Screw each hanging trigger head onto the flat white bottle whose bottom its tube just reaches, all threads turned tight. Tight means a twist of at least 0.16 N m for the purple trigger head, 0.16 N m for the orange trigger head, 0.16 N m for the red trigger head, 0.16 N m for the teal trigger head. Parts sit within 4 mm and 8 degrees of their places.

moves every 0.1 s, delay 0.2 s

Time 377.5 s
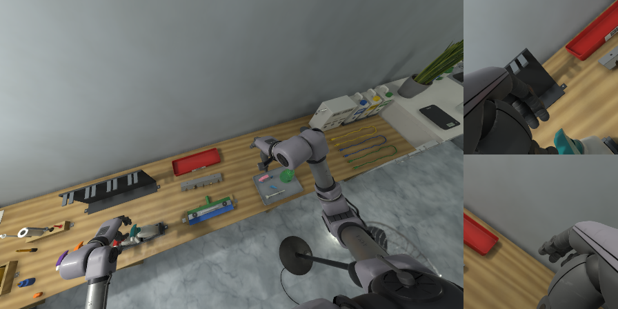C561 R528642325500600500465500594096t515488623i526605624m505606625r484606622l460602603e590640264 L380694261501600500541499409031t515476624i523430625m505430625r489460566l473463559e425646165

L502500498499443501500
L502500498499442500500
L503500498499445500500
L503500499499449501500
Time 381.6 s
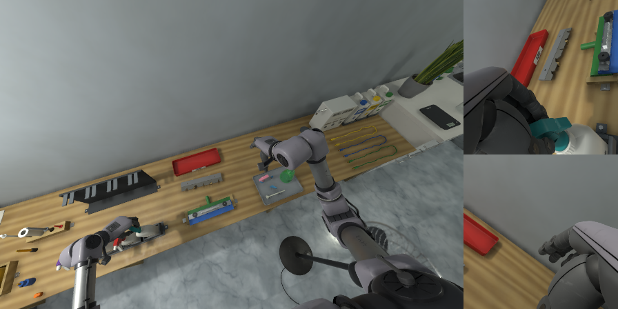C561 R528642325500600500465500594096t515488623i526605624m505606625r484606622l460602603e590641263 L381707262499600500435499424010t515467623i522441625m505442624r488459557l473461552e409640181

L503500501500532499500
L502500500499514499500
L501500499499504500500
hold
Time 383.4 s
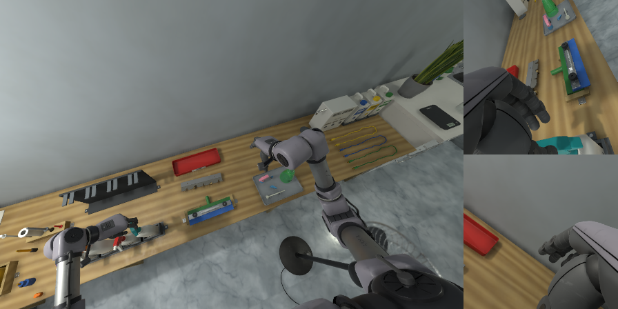C561 R528642325500600500465500594096t515488623i526605624m505606625r484606622l460602603e590640264 L383695260499600499433499426030t514476624i522431625m505431625r489460561l473462555e404636173

L500501503501442501500
L499501503501442501500
L498500503501442501500
L497500502500444501500
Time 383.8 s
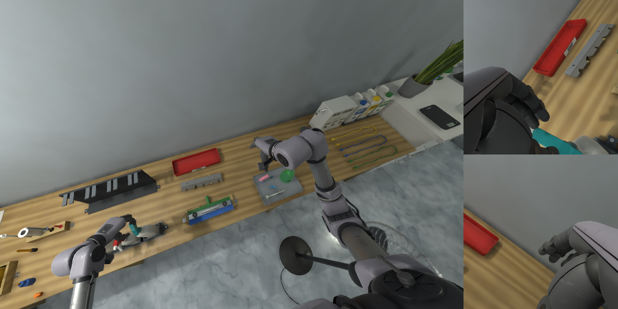C561 R528642325500600500465500594096t515488623i526605624m505606625r484606622l460602603e590640264 L383695261501600499505499400031t515476625i523430625m505430625r489460566l473462559e418642164

L497501501500443501500
L497501501499443501500
L498501501499443501500
L498501501499442501500
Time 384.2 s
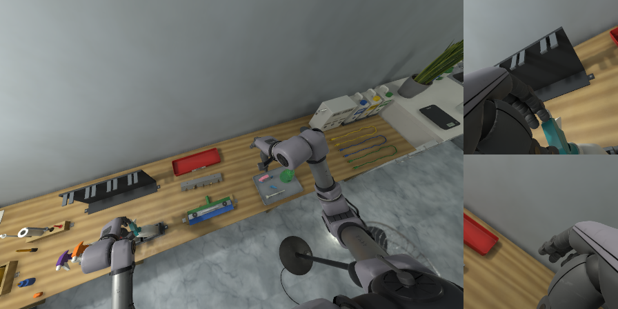C561 R528642325500600500465500594096t515488623i526605624m505606625r484606622l460602603e590640264 L382695262501600501575500433031t515476625i523430625m505430625r489460566l473462559e437652174

L498501500498443501500
L498500499498449500500
L499500499498457500500
L500500499498474501500
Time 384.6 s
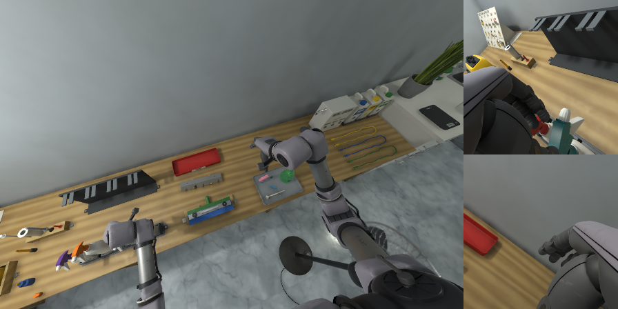C561 R528642325500600500465500594096t515488623i526605624m505606625r484606622l460602603e590641263 L381695262501600501600499507031t515476625i523430625m505430625r489460566l473462559e445654194

L500500500
L500501500499498500500
hold
hold
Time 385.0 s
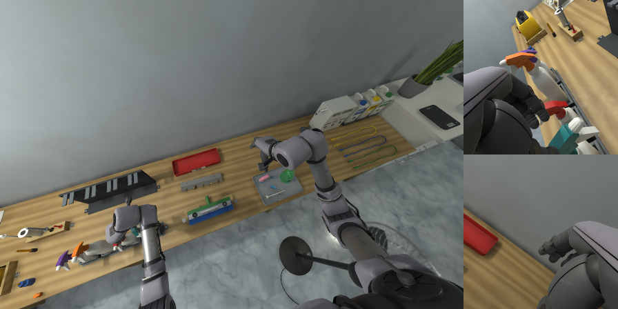C561 R528642325500600500465500594096t515488623i526605624m505606625r484606622l460602603e590641263 L380695261500600500593500538031t515476625i523430625m505430625r489460566l473462559e445653200

L501513500500494500500t500498500i500502500m500501501
L502525500500489500500t500494500i499505500m500504501
L502528500500491500500
L500520500t500495500i499506500m500506500
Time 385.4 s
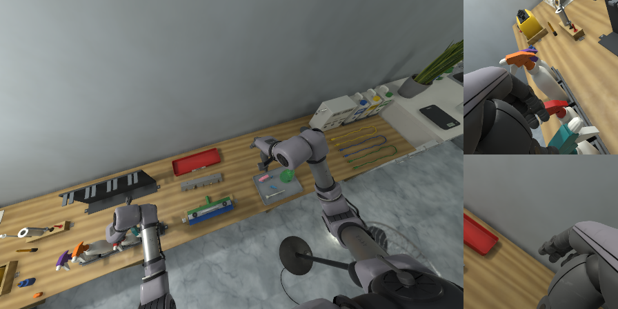C561 R528642325500600500465500594096t515488623i526605624m505606625r484606622l460602603e590640263 L380698262500600500590500543029t515475625i522431625m505431625r489460566l473462559e445653202

L500512499t500495500i499506500m500506500
L500506500i499506500m500506500
L500503500t500495500i499506500m500506500
L500502500t500500499i500501500m500506500
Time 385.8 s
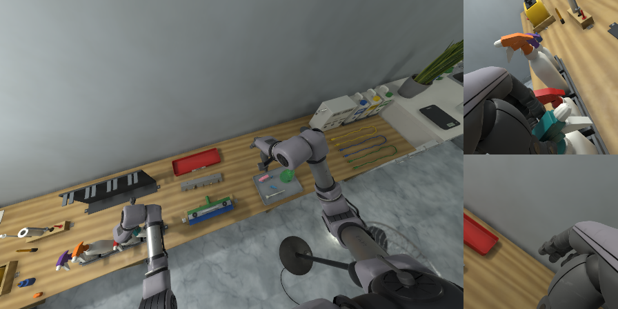C561 R528642325500600500465500594096t515488623i526605624m505606625r484606622l460602603e590640264 L381705262500600500588500548016t515469625i522438626m505438626r489460566l473462559e445653203

L500503500t501491497i500504498m500504498
L500503500500502499500t502476491i499511496m500509495r500499498l500500498
L500502500500512499500t504463483i499517493m500515491r500500497
L501502500500525500500t505461481i498519492m500517491l500500497
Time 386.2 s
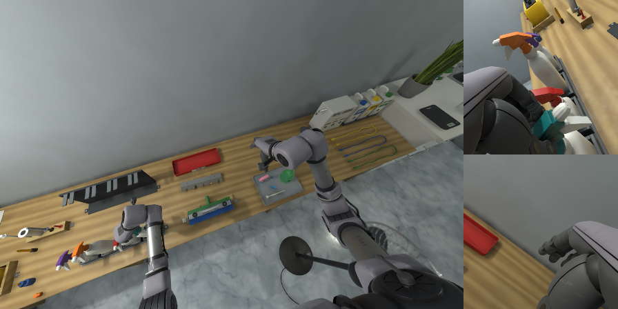C561 R528642325500600500465500594096t515488623i526605624m505606625r484606622l460602603e590641263 L381706262500600500588500547012t515469624i521441625m505441626r489460566l473462559e445653203

L503502499500542500500r500500497
L503502500500554500500r500500497l500500498
L503502499500561500500i498520491l500500498
L503502499501562500500r500500497l500500498
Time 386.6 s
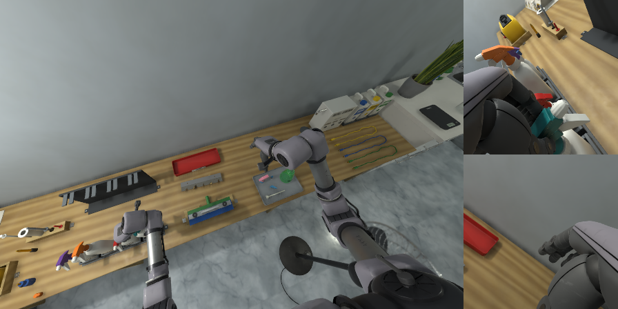C561 R528642325500600500465500594096t515488623i526605624m505606625r484606622l460602603e590640264 L381706262501600500600499508010t515466624i521441625m505442625r489460562l473462556e447654191

L504502499501562500500
L504502498501562500500r500499497l500499498
L503502498501563500500
L503502497501563499500
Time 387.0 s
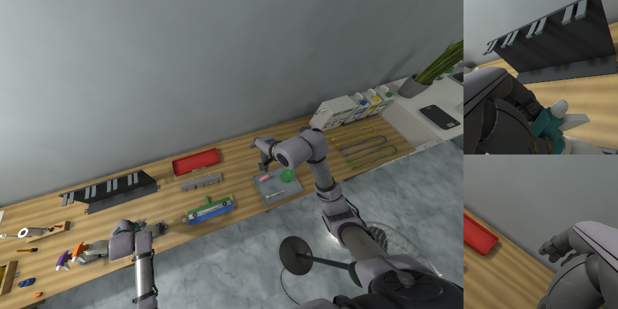C561 R528642325500600500465500594096t515488623i526605624m505606625r484606622l460602603e590640264 L382706262500600499571500430010t515466624i521441625m505442625r489460559l473462554e437651172

L503502497500563499500r500499499l500499498
L502502496500563499500
L502502497501562499500
L501502497501562499500m500517491r500499499l500499499
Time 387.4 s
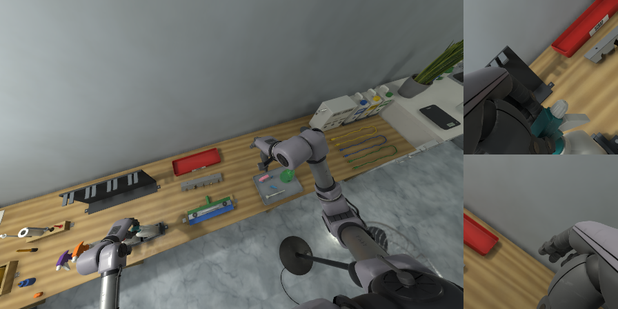C561 R528642325500600500465500594096t515488623i526605624m505606625r484606622l460602603e590640263 L383706261499600499492499400010t515466624i521441625m505442625r488458557l472461552e416643169

L501502497500563499500
L501502498500562499500
L501502498500562499500
L502502498500561499500
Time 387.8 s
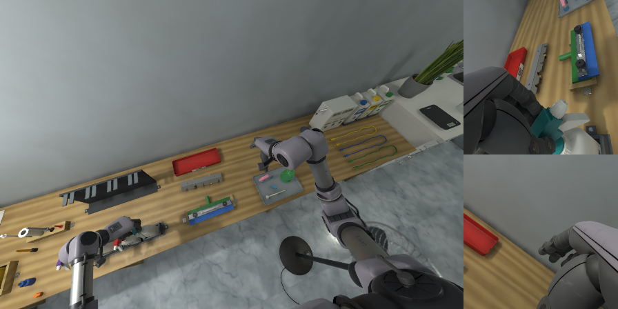C561 R528642325500600500465500594096t515488623i526605624m505606625r484606622l460602603e590641263 L383707260499600500419499441010t515466624i521441625m505442625r488457556l472460550e408640189

L502501499499550499500
L502501498498535499500t500463482i498522491m500512493
L502501498499519500500
L502501498499509500500
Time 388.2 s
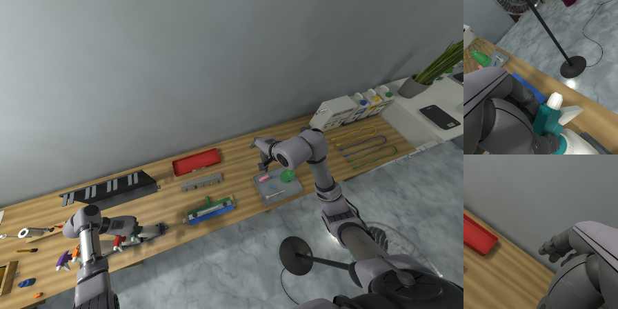C561 R528642325500600500465500594096t515488623i526605624m505606625r484606622l460602603e590641263 L383707260500600501401500512009t521466624i522439626m505446624r488457556l472460550e412638211

Lt496463481i498524489m500510494
hold
L502501498500501500500t498472488i498519493m500507496
L502501498500498500500t498490497i500507498m500502499
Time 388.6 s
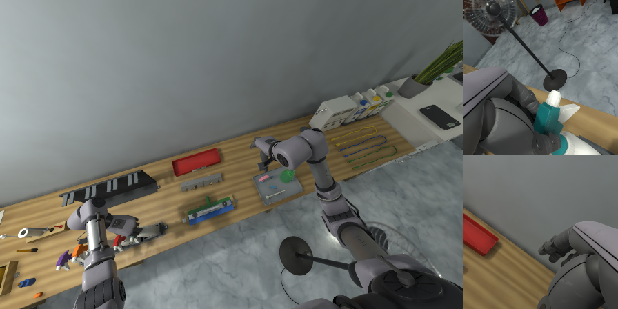C561 R528642325500600500465500594096t515488623i526605624m505606625r484606622l460602603e590640263 L383707260500600500402500522009t522466624i522439626m505446623r488457556l472460550e412637213

L502500498500494499500t500501500i500499500m500499500
L501500498500491499500
L501499498500488500500i500499500m500499500
L500497499500484500500t499500500i500499500m500499500
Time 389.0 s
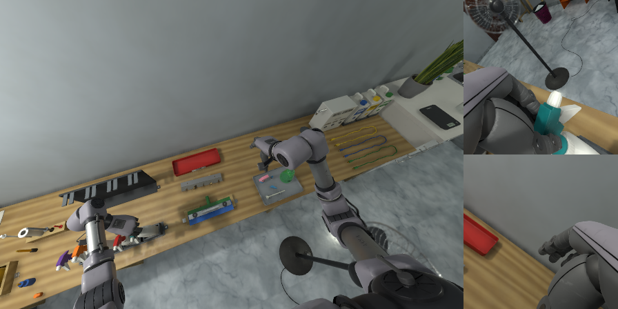C561 R528642325500600500465500594096t515488623i526605624m505606625r484606622l460602603e590640263 L383706260501600500401501516012t523468624i522438626m505445624r488457556l472460550e411638211

L500493500500481500500t500502500i500497500m500497500
L499483500500480500500t497506500i501493500m500491500r500501503l500501503
L500473500500481500500t495509499i501492499m500487500r500502506l501502505
L499464499502488500500t494510500i501491499m500486501r500503507l501502506
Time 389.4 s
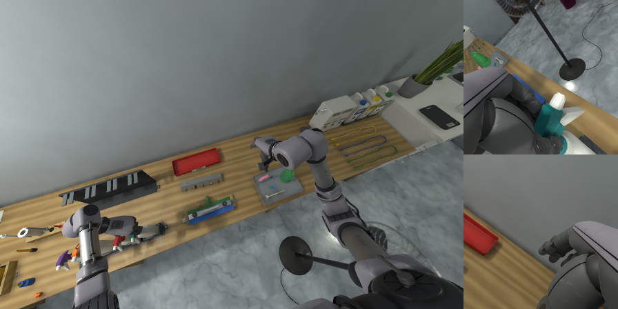C561 R528642325500600500465500594096t515488623i526605624m505606625r484606622l460602603e590640264 L383704260500600500400500492016t522470625i522435626m505442624r488457556l472460550e409639201

L497459498506496501500t496510500i501491500m500487501r500501506l500502505
L492456495513501504500t497509500i501492500m500490501r500500504l500501504
L488457492519503507500r500500503
L487462491520504508500
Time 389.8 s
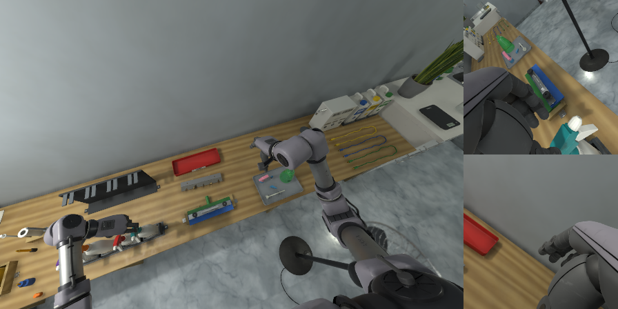C561 R528642325500600500465500594096t515488623i526605624m505606625r484606622l460602603e590640264 L382689259498600505402499478041t517481624i523424626m505426625r489460564l473462557e401634185

L490470492518504507500l500500501
L495484496511502503500m500499500
L498494499
hold
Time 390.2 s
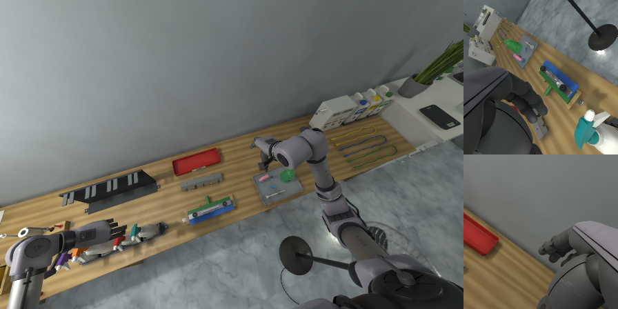C561 R528642325500600500465500594096t515488623i526605624m505606625r484606622l460602603e590640264 L378675257488595530402494482049t515486624i523421625m505421625r489460566l473463559e389619167

hold
hold
hold
hold
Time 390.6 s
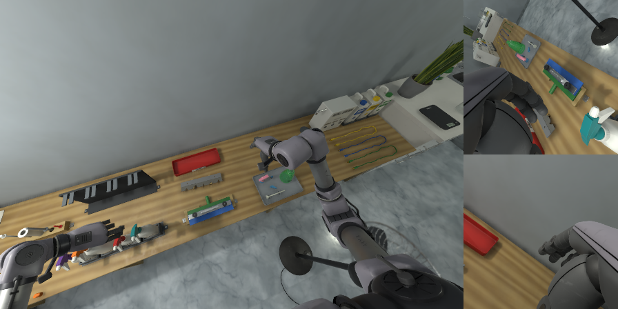C561 R528642325500600500465500594096t515488623i526605624m505606625r484606622l460602603e590640263 L377674257489594532402494482050t515486624i523421625m505421625r489460566l473463559e389619167

hold
hold
hold
hold
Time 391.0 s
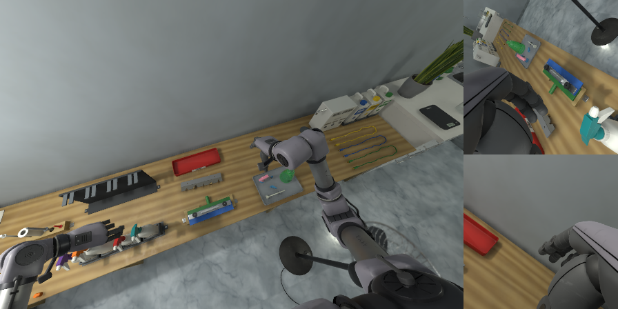C561 R528642325500600500465500594096t515488623i526605624m505606625r484606622l460602603e590640264 L377674257489594532402495482050t515486624i523421625m505421625r489460566l473463559e389619167

hold
hold
hold
hold
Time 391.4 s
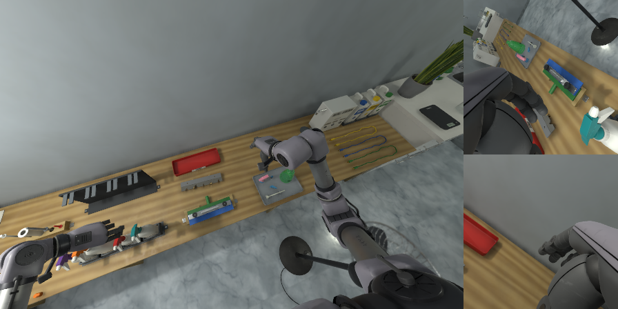C561 R528642325500600500465500594096t515488623i526605624m505606625r484606622l460602603e590640263 L377674257489594532402495482050t515486624i523421625m505421625r489460566l473463559e389619167

done
